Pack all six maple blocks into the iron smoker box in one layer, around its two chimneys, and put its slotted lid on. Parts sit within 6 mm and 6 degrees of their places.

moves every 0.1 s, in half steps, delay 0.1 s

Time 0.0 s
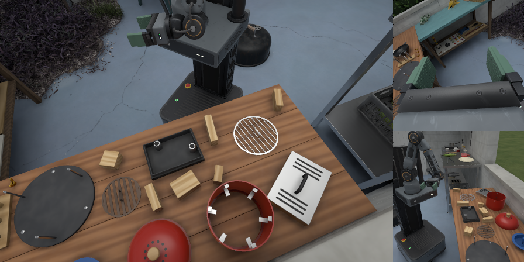C561 R445601398401513509511513599094e489519432

hold
B500500503
B500500511
B500500523
B500500535
B500500545
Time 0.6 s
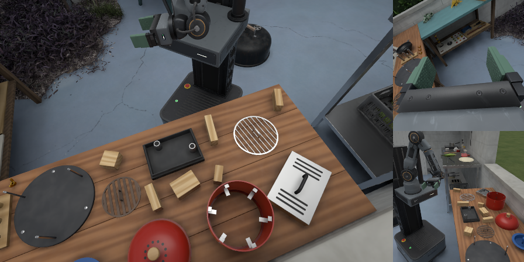C561 R448601396401513504506513599094e491519432

R502500500 B500500554
B500500561
B500500567
B500500571
B500500576
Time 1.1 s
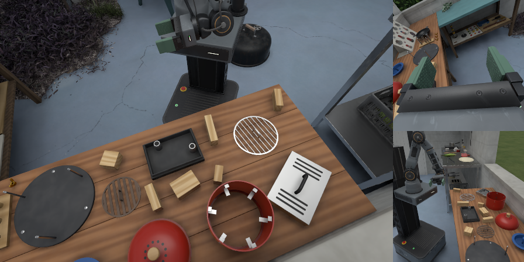C561 R469601387403513479481513597094e502519433

B500500577
B500500577
B500500576
B500500572
B500500567
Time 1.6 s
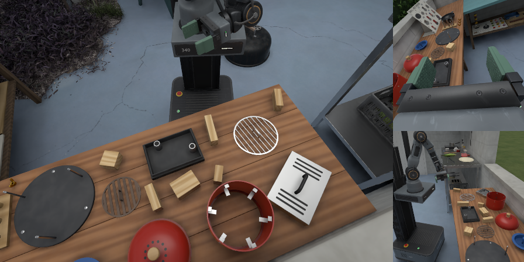C561 R492601384412513455456513589094e511519436

B500500560
B500500551
B500500542
B500500532
B500500522
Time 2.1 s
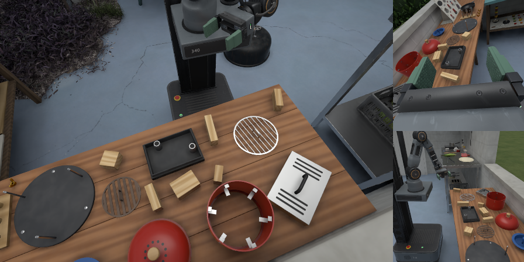C561 R510601385423513438439513578094e518519440

R498500499 B500500511
B504500509
B513500520
B523501538
B530501552
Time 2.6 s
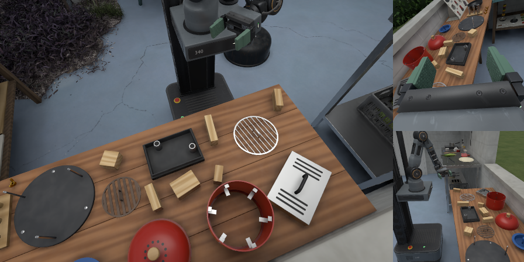C561 R519601382429513431432513572094e523519438

B532502554
B528501546
B519501530
B508500512
hold
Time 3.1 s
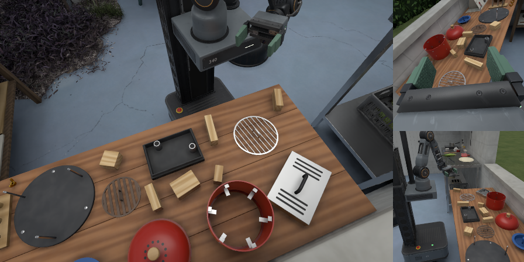C561 R536601374440513421422513562094e531519431

hold
hold
hold
hold
R518512496507494496460
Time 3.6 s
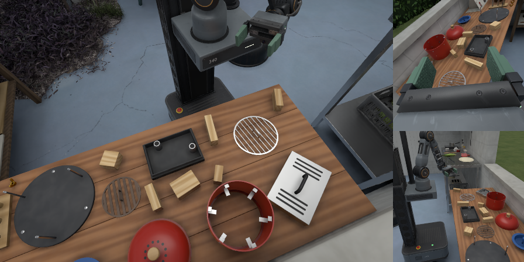C561 R536601375439513422423513562094e531519431

R538526493516486493460
R551542495524478490460
R557556495531474489500
R559566498537470489500
R558572502543468489500
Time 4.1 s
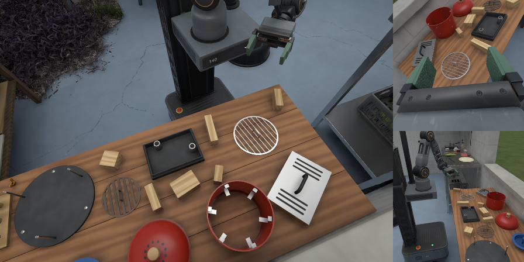C561 R548611373456534417413508549094e533520431

R555572507544468490500
R555572510544468490462
R555576513547468490500
R549580516545470492500
R545580514544472493500
